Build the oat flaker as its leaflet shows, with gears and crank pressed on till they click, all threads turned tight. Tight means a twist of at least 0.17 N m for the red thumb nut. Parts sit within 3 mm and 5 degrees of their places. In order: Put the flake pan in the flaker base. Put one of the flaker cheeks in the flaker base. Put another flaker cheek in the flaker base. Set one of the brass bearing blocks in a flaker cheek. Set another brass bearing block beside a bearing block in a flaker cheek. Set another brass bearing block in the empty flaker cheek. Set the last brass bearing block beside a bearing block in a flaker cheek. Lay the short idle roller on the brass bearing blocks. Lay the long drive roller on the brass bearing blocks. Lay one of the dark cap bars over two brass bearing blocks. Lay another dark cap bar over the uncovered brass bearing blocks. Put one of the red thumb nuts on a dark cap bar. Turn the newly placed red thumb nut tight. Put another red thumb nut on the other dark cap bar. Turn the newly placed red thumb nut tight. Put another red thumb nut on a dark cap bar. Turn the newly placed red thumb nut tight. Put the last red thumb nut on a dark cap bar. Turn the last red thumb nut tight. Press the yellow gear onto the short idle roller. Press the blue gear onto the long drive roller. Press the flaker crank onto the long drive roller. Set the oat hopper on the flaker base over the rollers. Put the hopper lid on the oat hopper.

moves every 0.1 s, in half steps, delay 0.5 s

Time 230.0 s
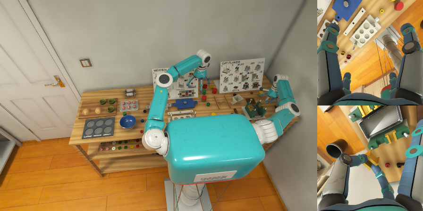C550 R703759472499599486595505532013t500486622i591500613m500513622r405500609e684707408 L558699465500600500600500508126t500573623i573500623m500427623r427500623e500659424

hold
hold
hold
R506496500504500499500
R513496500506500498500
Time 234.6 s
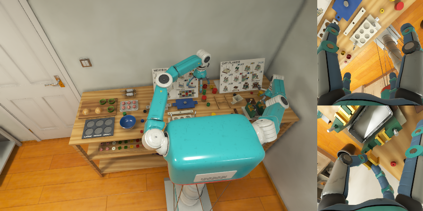C550 R705764476501598482599502511013t500486622i591500613m500512622r405500609e673705420 L557699466500600500600500508126t500573623i573500623m500427623r427500623e500659424

R518498477500504500500 L491498499500498500500 B499502516
R521496472500506500500 L491498497 B498503517
R524496470502506499500 L493496496500498500500 B498503519
R526496467502506499500 L493496496 B498504521
R526496466500506500500 L491496496502498499500 B498505522
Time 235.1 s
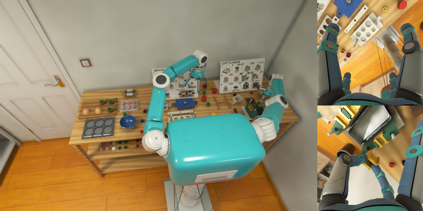C550 R704764478501598482599502513013t500486622i591500613m500512622r405500609e673706422 L552699465500600500599500513126t500573623i573500623m500427623r427500623e496659423

R530496463500508500500 L491498496 B498506524
R532498461500508500500 L491496496500498500500 B498506525
R534496460500508500500 L493496495 B498507526
R536496458500508500500 L493498495 B498508527
R535496457500508500500 L493498495 B499509527
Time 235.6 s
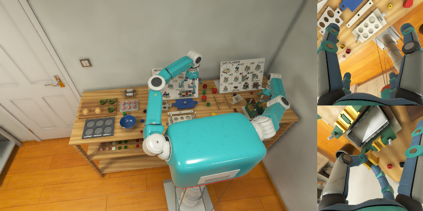C550 R702764480501598482599501514013t500486622i591500613m500512622r405500609e677708421 L543699464500600499598500521126t500573623i573500623m500427623r427500623e489659418

R537496455500510500500 L493498497 B499510527
R538498456500510500500 L495498497 B498511526
R540498454500510500500 B498512527
R537496453500508500500e532488462 L499494492 B499513528
R532496459500508500500 L493496495 B500514527
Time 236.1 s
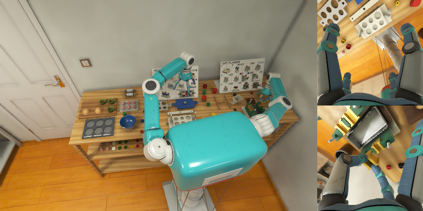C550 R701764481502598482599501515013t500486622i591500613m500512622r405500609e680709421 L532699461500600500595500530126t500573623i573500623m500427623r427500623e482659411

R533496461500508500500 B500515526
R535498460500508500500 B501515524
R536498458500508500500 B501516523
R533496461500508500500 L504496496 B501517520
R531496461500506500500 L506496498500502500500 B502518520
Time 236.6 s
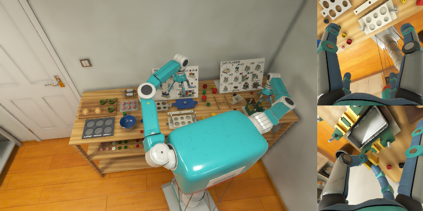C550 R701764481502598482599501515013t500486622i591500613m500512622r405500609e684708420 L523699457500600500592500538126t500573623i573500623m500427623r427500623e477659404

R525496468500506502500 L504496498 B503518519
R524498472500506500500 L502498502 B503519514
R524498472500506500500 L506498502500502500500 B503519511
R523496470500504500500 L510496498 B503520509
R519496474500504500500 L510496498500504502500 B503520506
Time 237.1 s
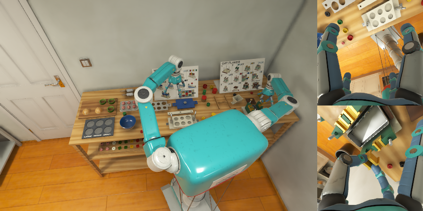C550 R702764479502598482599501514013t500486622i591500613m500512622r405500609e688705418 L516700453500600500589500545126t500573623i573500623m500427623r427500623e473659397

R515498480500504500500 L508498500
R510498486 L508498502500502500500
R508498488500502500500 L506498500
R506496490 L506496498502502500500
R504496492
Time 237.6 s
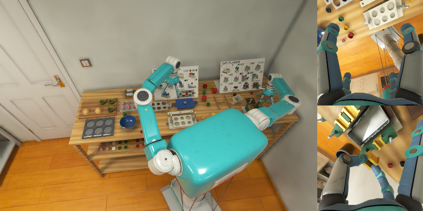C550 R703764478501598482599501514013t500486622i591500613m500512622r405500609e689703417 L513699452500600500588500547126t500573623i573500623m500427623r427500623e473659394

L502498500
L502498500
hold
R502498498
hold
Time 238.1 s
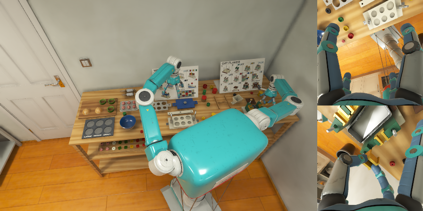C550 R705764476501598482599502512013t500486622i591500613m500512622r405500609e691702415 L514699452500600500589501546126t500573623i573500623m500427623r427500623e475659394

B500500500
R498504500
R498514498502500502500
R502524496504502502500 L504498498
R502530498504502504500
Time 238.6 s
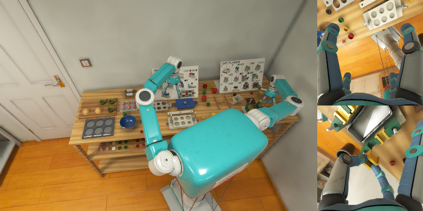C550 R705764475501598482599502512013t500486622i591500613m500512622r405500609e691702414 L514699452499600500589500546126t500573623i573500623m500427623r427500623e475659394

R500526496504502502500 L502498502
R500516496
R500506496
R500500500 L500496496
R498498502
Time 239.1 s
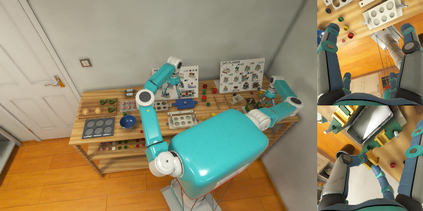C550 R705767476500599483599502512013t500486622i591500613m500512622r405500609e691704414 L514699452499600500589500546126t500573623i573500623m500427623r427500623e475659393

R498498502 L498498498
hold
R500496500500498502500
R498498502494498500500
R498500502486500499500
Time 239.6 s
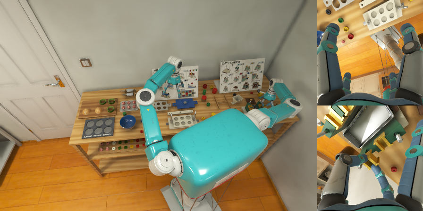C550 R705772475499599485599503511013t500486622i591500613m500512622r405500609e690707414 L515699453499600500589500546126t500573623i573500623m500427623r427500623e476659394

R498504504482500499500
R500506504482498497500
R498506500488498498500 L500496498
R498508498
R500508498 L500496496
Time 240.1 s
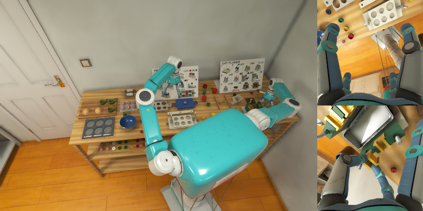C550 R705772476499598483599503511013t500486622i591500613m500512622r405500609e689707415 L515699452499600500589500546126t500573623i573500623m500427623r427500623e475659394

R502506498
R502504500
R500504502
hold
R500504502i503500498r498500497
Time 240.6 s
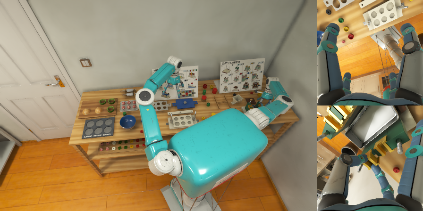C550 R704774476500596471599504512013t500486622i591500613m500512622r405500609e684710423 L514699453499600500589500546126t500573623i573500623m500427623r427500623e475659394

R500508500508500502500
R502512496520500503500r497500497
R502516494522500503500i503500498m500495498
R500518494516500505500t500506497i503500497m500497499
R500520498m500498500
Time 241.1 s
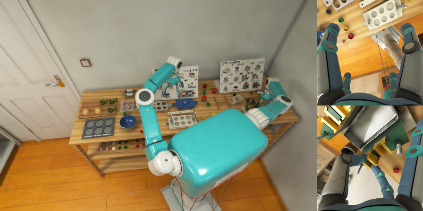C550 R704775476500596471599503512014t500485623i591500613m500512621r405500609e684710424 L514699452499600500589500545126t500573623i573500623m500427623r427500623e475659394

R500518502
hold
R502512502
Rm500495498
Rt500503499
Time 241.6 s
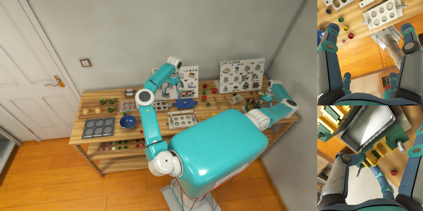C550 R704777476499599484599503512014t500483623i595500610m500510620r402500606e688710416 L514699452499600500589500546126t500573623i573500623m500427623r427500623e475659394

hold
R502508502
R502502502
R502492502
R500484502
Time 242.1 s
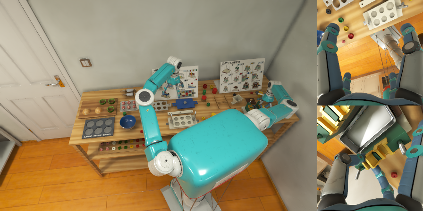C550 R704778476498599484599504513015t500484622i593500611m500512621r402500606e688710416 L514699452500600500589500545126t500573623i573500623m500427623r427500623e475659394

R500476500
R500472498
R500474498
R500480498
R502488500
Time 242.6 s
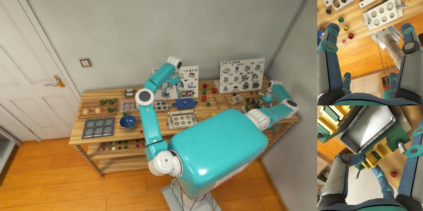C550 R704777476498599484599504512016t500483623i593500611m500512621r402500606e689710415 L514699452499600500589500545126t500573623i573500623m500427623r427500623e475659394

hold
hold
hold
hold
hold
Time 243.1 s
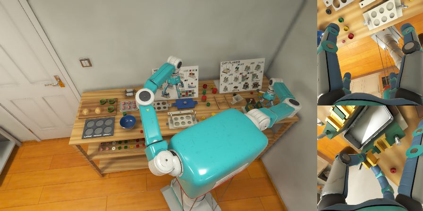C550 R704771476498599484599504512016t500483623i593500611m500512621r402500606e690707414 L514699452499600500589500546126t500573623i573500623m500427623r427500623e475659394

R498498500
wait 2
R502500500496502504500
R504500500492502510500
R506502500485502517500
R506504500479504523500
R502504500479504521500
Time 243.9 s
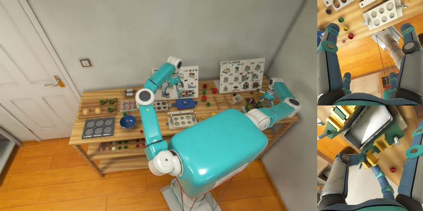C550 R704771476498599484599504512016t500483623i593500611m500512621r402500606e690707415 L514699452499600500589500545126t500573623i573500623m500427623r427500623e475659394

R500502500485502515500
R498500498492500510500e431480575
R496496496e458486544
Re483492517
R502498496
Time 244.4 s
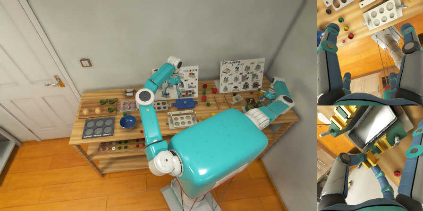C550 R705772476486595474598517509016t500483623i593500611m500512621r402500606e683709425 L514699452499600500589500545126t500573623i573500623m500427623r427500623e475659394

hold
hold
R498496498
R498496498498500500500e498498498
Re504502492
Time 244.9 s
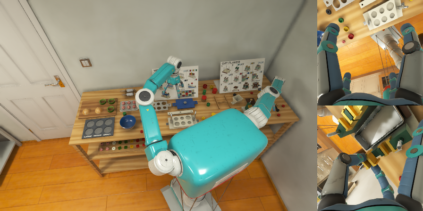C550 R705773476478592467596525507016t500483623i593500611m500512621r402500606e669706442 L514699452499600500589500546126t500573623i573500623m500427623r427500623e475659394

hold
hold
hold
R502488500502500500500e531514467
R502476498e550518448
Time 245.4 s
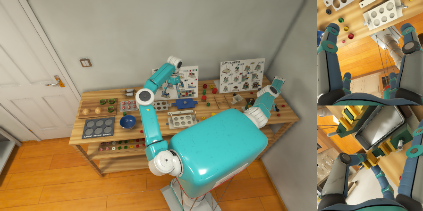C550 R705772476478592467596525507016t500483623i593500611m500512621r402500606e669706442 L514699453499600500589500545126t500573623i573500623m500427623r427500623e475659394

R500464494e544508454
R496448496502502502500e535496461
R482444497504502502500e540494453
R460458495506500500500e548492438
R436474488508500500500e551490432
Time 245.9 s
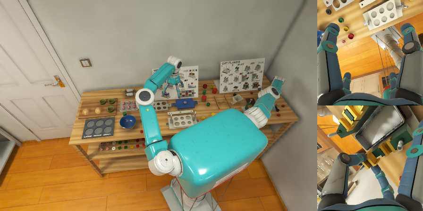C550 R705772476478592467597525507016t500483623i593500611m500512621r402500606e672707439 L514699453500600500589500545126t500573623i573500623m500427623r427500623e475659394

R417484483508500502500e544478436
R403490482508502504500e536466447
R397496482508502504500e526476459
R399504482508502504500e515498469
R403516482508500504500
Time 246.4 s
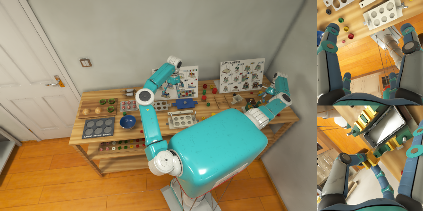C550 R700761475478593470596525507015t500483623i594500611m500512621r402500606e684707425 L514699453500600500589500546126t500573623i573500623m500427623r427500623e475659394

R407528482508500504500
R409536483508502504500
R411542483506502504500
R413544485506500502500
R418548487506500502500
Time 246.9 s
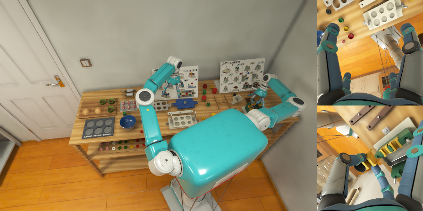C550 R674759471476594476596527508015t500483623i594500611m500512621r402500606e692702411 L514699452499600500589500546126t500573623i573500623m500427623r427500623e475659394

R432556487
R446564490
R454568492502500500500
R462568495
R474560495
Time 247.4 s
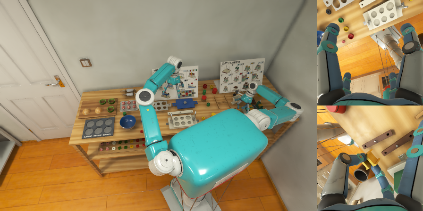C550 R649770466473595482595529509015t500483623i594500611m500512621r402500606e691711409 L514699452499600500589500546126t500573623i573500623m500427623r427500623e475659394

R484550497
R494540498
R500528498
R502516498
R500506498
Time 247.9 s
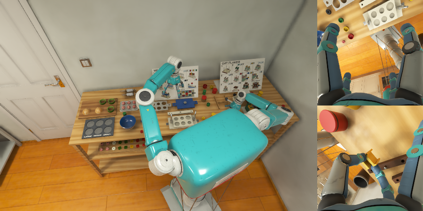C550 R634788464472595483595529509015t500483623i594500611m500512621r402500606e685724412 L514699452499600500589500545126t500573623i573500623m500427623r427500623e475659394

hold
hold
Rt500503499m500496498
Rt500501499i501500499m500498499
Rt500499500i501500500m500501500
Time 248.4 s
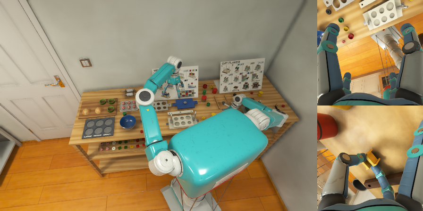C550 R632798464472595484595530509015t500483623i594500610m500512621r402500606e681730412 L514699452499600500589500546126t500573623i573500623m500427623r427500623e475659394

Rt500498500m500502500
Rt500497500m500503500
Rt500495500i500500501m500505500
Rt500490500i501500500m500511501r501500501
Rt500490500i501500499m500511501
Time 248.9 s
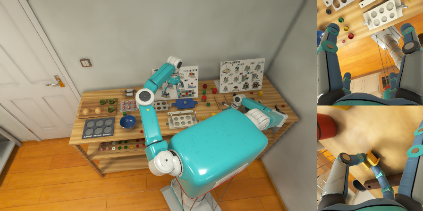C550 R631799464472595484595530509016t500483623i594500610m500512621r402500606e681730412 L514699452499600500589500546126t500573623i573500623m500427623r427500623e475659394

Rt500491500i501500499r502500502
Rt500494500m500505501
Rt500497501m500503501
R502498500t500502501i501500499
Rt500504501
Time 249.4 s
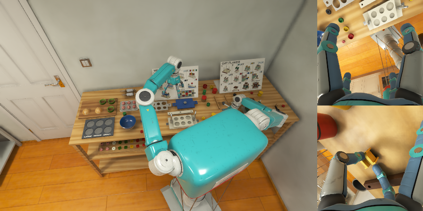C550 R631799464472595484595529509026t500478623i595500610m500517621r402500606e681730412 L514699452499600500589500546126t500573623i573500623m500427623r427500623e475659394

Rt500504500m500502501
R500494500t500503500
R500486500502500498500m500503501
R498476500504500492500t500502499m500501500
R496468498509500484500t500501500
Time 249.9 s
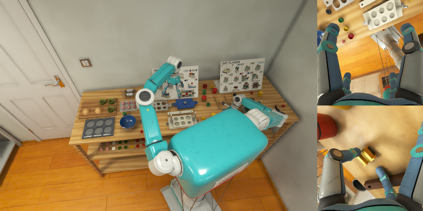C550 R631799464472595484595530509043t500469623i596500609m500525623r404500608e681730412 L514699452499600500589500546126t500573623i573500623m500427623r427500623e475659394

R494464500515500479500
R492466502517500475500t500499500
R490470502517502473500
R494478502513502478500
R496484500509500486500
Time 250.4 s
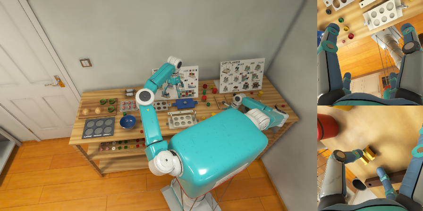C550 R631796464475596485596527510041t500473623i596500609m500527623r404500608e682728412 L514699452499600500589500546126t500573623i573500623m500427623r427500623e475659394

R498490500506500492500
hold
R500498498
hold
hold
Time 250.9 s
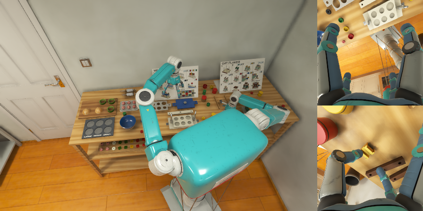C550 R630789465496600498599504511041t500473623i596500608m500527623r404500608e683724415 L514699452499600500589500546126t500573623i573500623m500427623r427500623e475659394

hold
R498506496
R494516492498498500500
R492526490
R492532492498498500500
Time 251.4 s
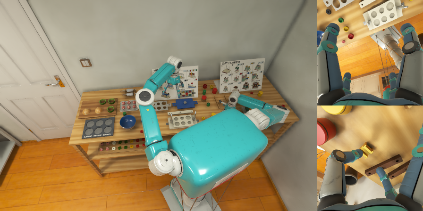C550 R630788465500600501599500511041t500473623i596500608m500527623r404500608e683724416 L514699452499600500589500546126t500573623i573500623m500427623r427500623e475659394

R496530492
R498526496500498500500
R500518498
R500510498
hold
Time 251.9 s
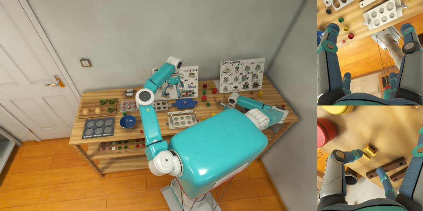C550 R629792464500600500599500512041t500473623i596500608m500527623r404500608e681726415 L514699452499600500589500546126t500573623i573500623m500427623r427500623e475659394

hold
hold
Rt500505500m500495500
hold
Rt500505500m500495500
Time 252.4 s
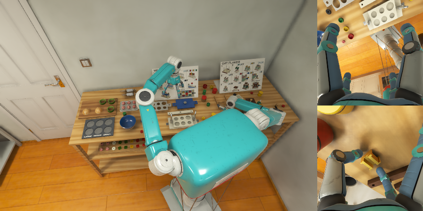C550 R628798463500600499599500513041t500473623i596500608m500527623r404500608e680729415 L514699452499600500589500546126t500573623i573500623m500427623r427500623e475659394

Rt500505500m500495500
Rt500505500m500495500
Rt500505500m500495500
Rt500505500m500495500
Rt500505500m500494500
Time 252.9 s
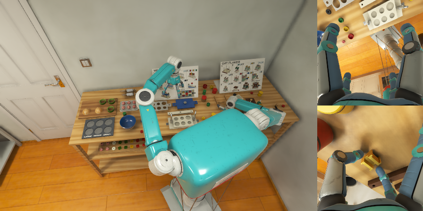C550 R628798463500600499599500513035t500476623i596500608m500524623r404500608e680730414 L514699452499600500589500546126t500573623i573500623m500427623r427500623e475659394

Rt500503498m500495497r501500501
Rt500507496i496500503m500488494r503500503
Rt500510494i495500504m500483490r505500504
Rt500508496i495500504m500488494r505500504
Rt500505498i495500504m500493497r505500504
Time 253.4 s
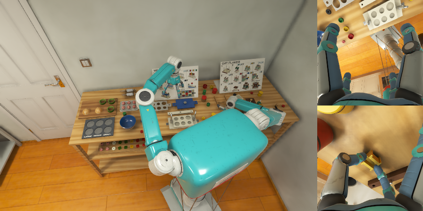C550 R628798463500600499599500513023t500482623i596500608m500519624r404500608e680730414 L514699452499600500589500546126t500573623i573500623m500427623r427500623e475659394

Ri495500504m500494497r505500504
Ri495500504m500495498r505500504
Ri494500504r506500504
Ri494500504r506500504
Ri505500496r496500497
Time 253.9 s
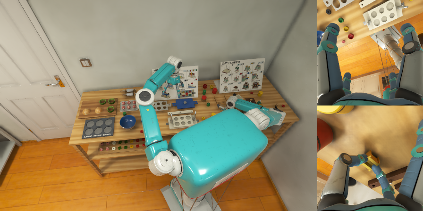C550 R628798463500600499599500513014t500486622i592500612m500513621r408500612e680730415 L514699452499600500589500546126t500573623i573500623m500427623r427500623e475659394

hold
Ri506500495m500494497r494500496
Ri506500495r496500496
Ri506500495r496500497
Ri507500494
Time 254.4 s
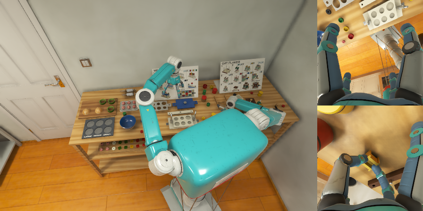C550 R628798463500600499599500513014t500486622i585500617m500513622r415500617e680730414 L514699452499600500589500546126t500573623i573500623m500427623r427500623e475659394

Rr495500496
hold
hold
hold
R500490500
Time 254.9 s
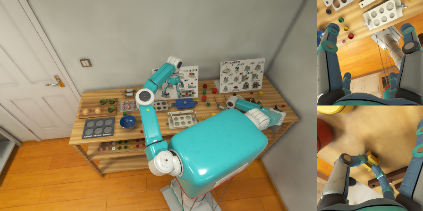C550 R628798463500600499599500513014t500486622i593500611m500513622r409500612e680730414 L514699452499600500589500546126t500573623i573500623m500427623r427500623e475659394

R502478502
R508462508500502500500
R515450515500504500500
R525442527500506500500
R537438539500508500500
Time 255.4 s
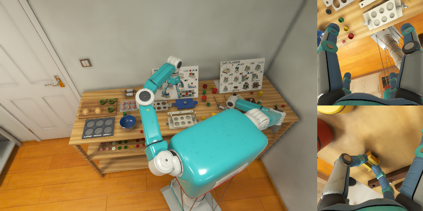C550 R628798463500600499599500513014t500486622i597500607m500513621r405500610e680729414 L514699452499600500589500546126t500573623i573500623m500427623r427500623e475659394

R546434550500510500500
R550434554500510500500
R552436556500512500500
R554436558500512500500
R552436558500512500500
